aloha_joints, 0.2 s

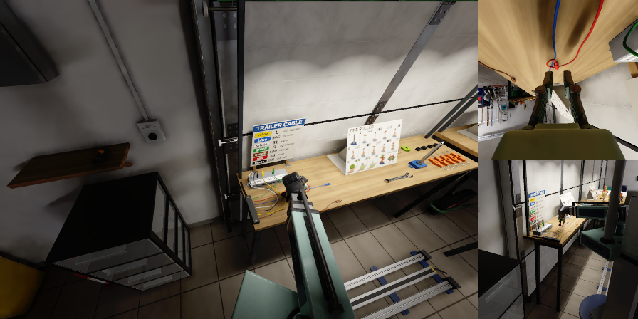R joints -15 81 20 25 -37 -56 -109, 661 49 59, 57 -36 -74, 62 77 10, 19. Torso joints 614. Base. Camera 31 199 807, 66 25 -71, 35 -93 0
[-0.267, 1.417, 0.020, 0.025, -0.647, -0.975, -1.907, 0.20, 0.614, 0.000, 0.000, 0.000]

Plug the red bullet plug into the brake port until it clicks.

[-0.283, 1.409, 0.025, 0.031, -0.705, -1.024, -1.938, 0.20, 0.614, 0.000, 0.000, 0.000]
